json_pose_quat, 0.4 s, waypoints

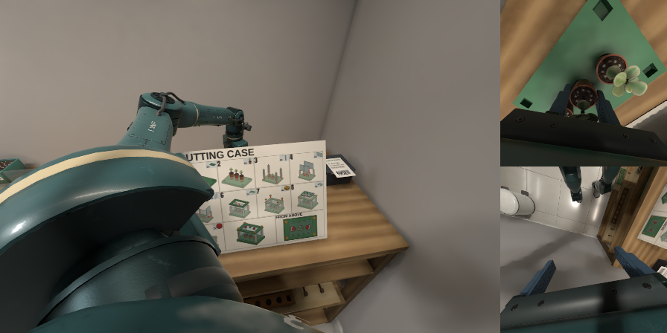R 329 -126 383, 0 0 -100, 0 100 0, 110. L 427 619 49, 0 0 -100, 4 -100 0, 44. Base. Head 53 38. Camera 81 68 542, 47 62 -62, 80 -61 0
{"right": {"position": [0.329, -0.126, 0.383], "rotation": [0.000, 0.000, 1.000, 0.000], "gripper": 0.110}, "left": {"position": [0.427, 0.619, 0.049], "rotation": [0.002, 1.000, 0.018, 0.002], "gripper": 0.044}, "base": [0.000, 0.000, 0.000], "head": [0.920, 0.671]}

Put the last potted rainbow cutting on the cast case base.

{"left": {"position": [0.427, 0.619, 0.043], "rotation": [-0.001, 1.000, 0.023, -0.001], "gripper": 0.042}, "base": [0.000, 0.000, -0.001]}
